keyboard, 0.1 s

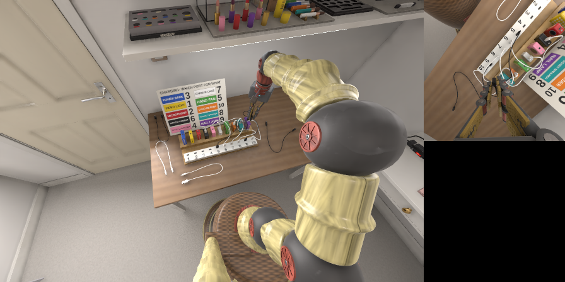R 218 576 503, 1 100 -1, -86 1 51, 9. Base. Camera 821, 0 86 51, 100 0 0

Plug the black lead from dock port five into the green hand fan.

> a17 r1 w5 i1 q6 l1 x9
